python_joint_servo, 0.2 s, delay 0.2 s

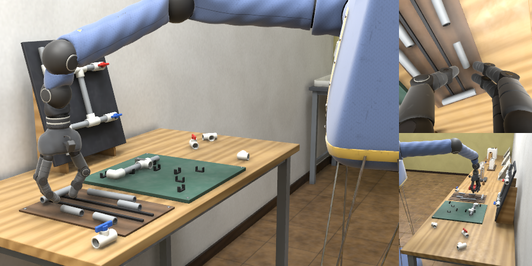R joints 97 -5 -114 67 -69 15 116, 842 196 55, 0 -1 -100, 68 74 0, 28, tips 0 -26 176, 15 25 178, -15 25 178. Torso joints 759. Base. Camera 130 1412 514, 26 -94 -22, -96 -26 -1
arm.servo_j([1.689, -0.083, -1.997, 1.176, -1.212, 0.265, 2.026])
arm.gripper.move(0.028)
arm.move_thumb(0.000, -0.026, 0.176)
arm.move_index(0.015, 0.025, 0.178)
arm.move_middle(-0.015, 0.025, 0.178)
torso.move(0.759)
base.move(0.000, 0.000, 0.000)

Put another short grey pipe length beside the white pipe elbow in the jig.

arm.servo_j([1.654, -0.087, -2.007, 1.158, -1.196, 0.243, 2.016])
arm.gripper.move(0.029)
arm.move_thumb(0.000, -0.027, 0.176)
